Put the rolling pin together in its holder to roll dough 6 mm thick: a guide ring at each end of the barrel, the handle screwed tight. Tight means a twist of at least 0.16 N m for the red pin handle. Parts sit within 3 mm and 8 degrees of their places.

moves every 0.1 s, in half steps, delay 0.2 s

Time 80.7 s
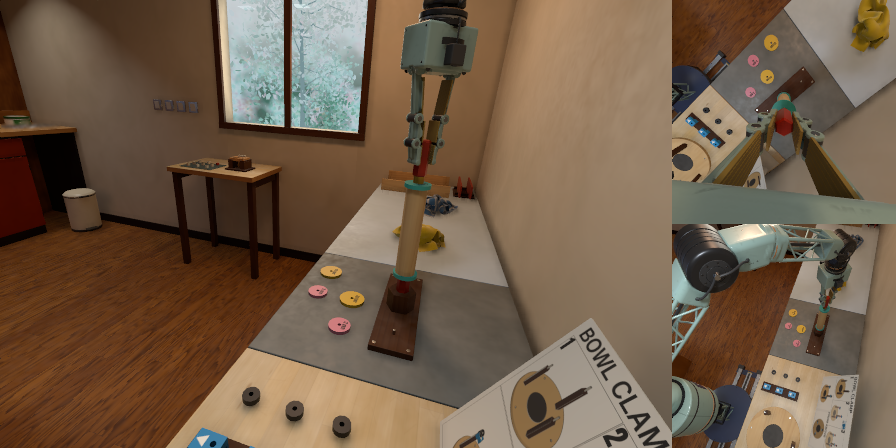C521 R550525431500600500591500541028e456398373

hold
hold
hold
R500496500500502500538
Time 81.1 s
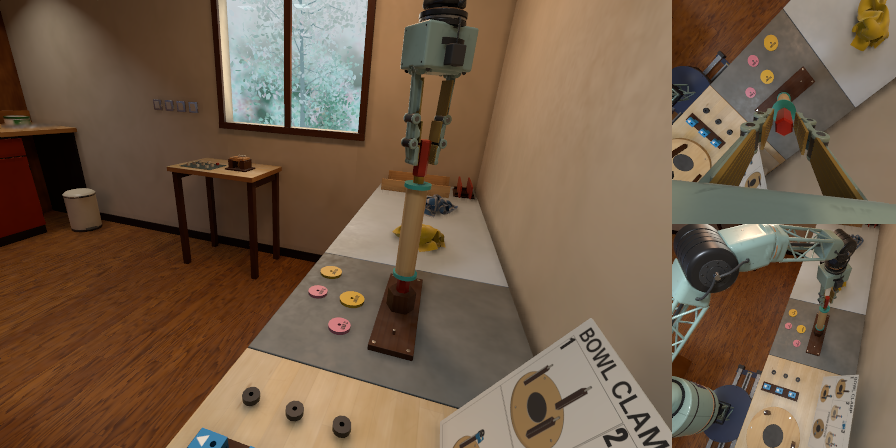C521 R550525431500600500592500540042e456398373

R500470500
R500440500500500500500
R498410499
R498402499
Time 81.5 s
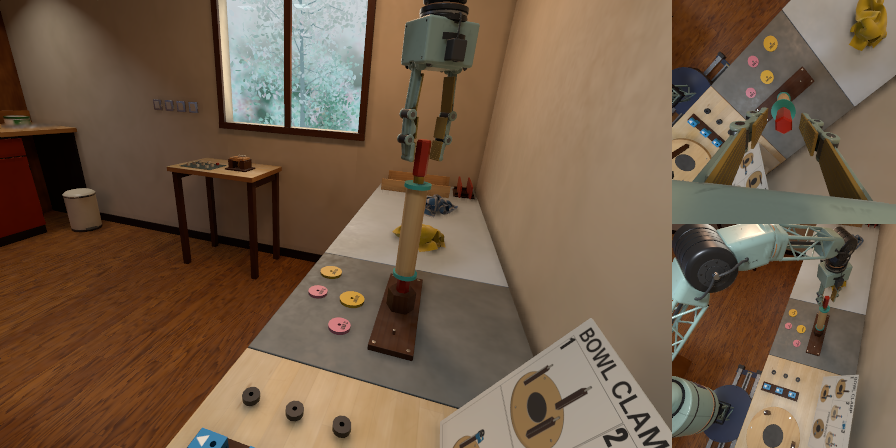C521 R550521431500600500592500539072e455397373

R500406500
R500416500
R500440500
R500462500
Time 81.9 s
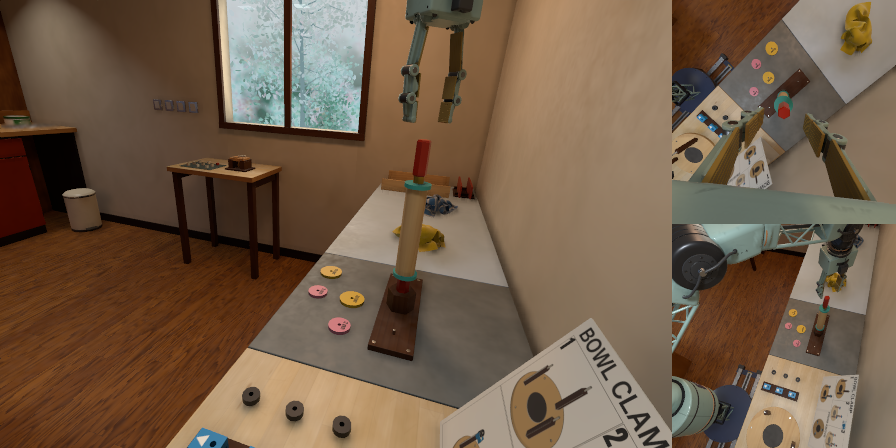C521 R550499431501600501592499540080e451390370

R502484501
hold
R500502500
hold
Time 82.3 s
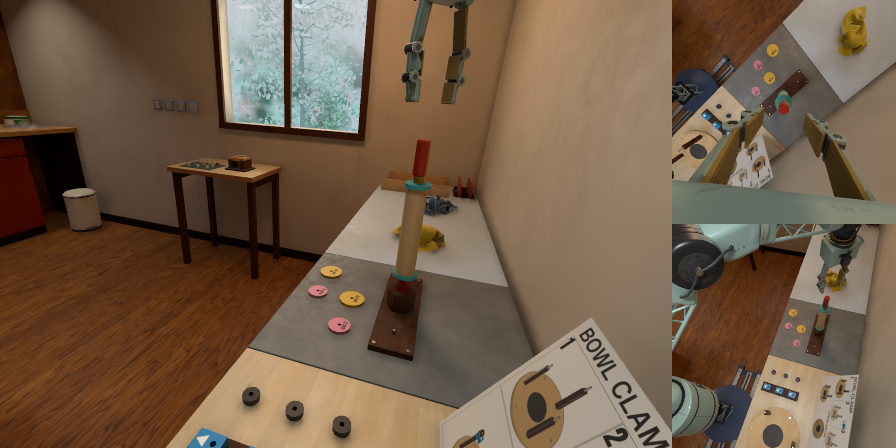C521 R550493431500600500592500540080e450390370

hold
hold
hold
hold
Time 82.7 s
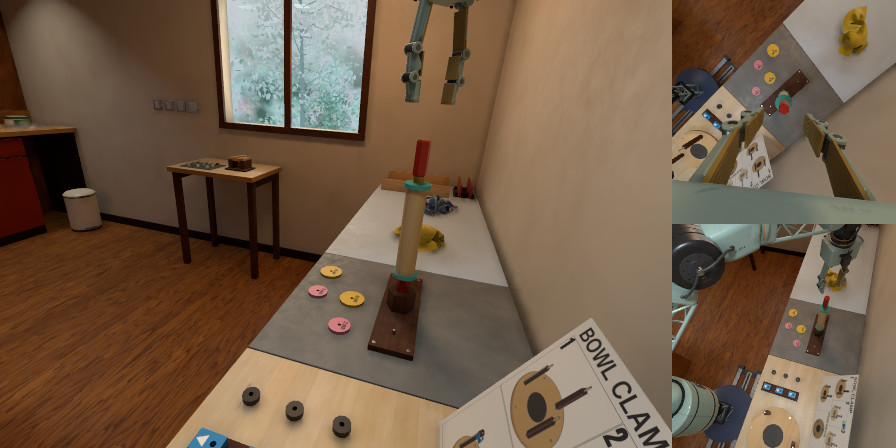C521 R550494431500600500592500540080e450390370

hold
hold
hold
hold
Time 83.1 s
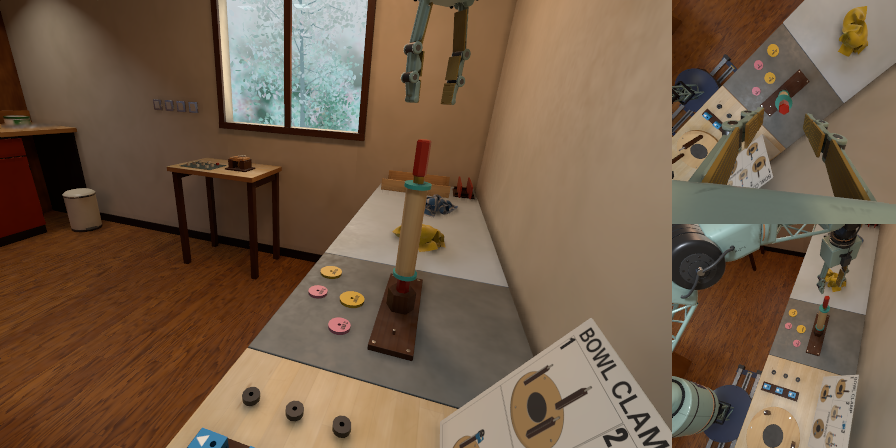C521 R550494431500600500592500540080e450390370

done
